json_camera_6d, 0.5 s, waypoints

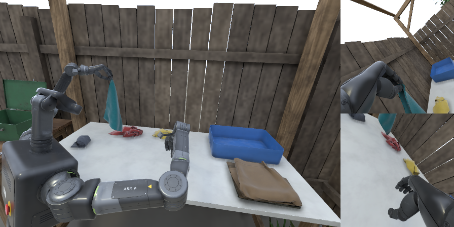R -3 225 910, -4 94 35, -35 -34 88, 58, tips 15 10 124, 21 83 125, 4 83 125, -13 83 122, -28 86 109. L -395 -233 1029, 67 56 49, -66 75 3, 0, tips 13 -38 124, 22 -50 126, 3 -51 126, -12 -47 121, -27 -49 110. Base. Camera 641, 4 -94 -35
{"right": {"position": [-0.003, 0.225, 0.910], "rotation": [-0.938, 0.089, -0.336, -0.346, -0.339, 0.875], "gripper": 0.058, "thumb": [0.015, 0.010, 0.124], "index": [0.021, 0.083, 0.125], "middle": [0.004, 0.083, 0.125], "ring": [-0.013, 0.083, 0.122], "little": [-0.028, 0.086, 0.109]}, "left": {"position": [-0.395, -0.233, 1.029], "rotation": [0.351, 0.343, -0.871, -0.655, 0.755, 0.033], "gripper": 0.000, "thumb": [0.013, -0.038, 0.124], "index": [0.022, -0.050, 0.126], "middle": [0.003, -0.051, 0.126], "ring": [-0.012, -0.047, 0.121], "little": [-0.027, -0.049, 0.110]}, "base": [0.000, 0.000, 0.000]}

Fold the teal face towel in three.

{"right": {"position": [-0.002, 0.225, 0.910], "rotation": [-0.938, 0.090, -0.336, -0.346, -0.340, 0.875], "gripper": 0.058, "thumb": [0.015, 0.010, 0.124], "index": [0.021, 0.083, 0.125], "middle": [0.004, 0.083, 0.125], "ring": [-0.012, 0.082, 0.122], "little": [-0.027, 0.086, 0.109]}, "left": {"position": [-0.309, -0.211, 0.994], "rotation": [0.227, 0.353, -0.908, -0.697, 0.710, 0.102], "gripper": 0.000, "thumb": [0.018, -0.066, 0.112], "index": [0.019, -0.032, 0.118], "middle": [0.004, -0.043, 0.121], "ring": [-0.012, -0.047, 0.121], "little": [-0.027, -0.049, 0.110]}, "base": [0.000, 0.000, 0.000]}
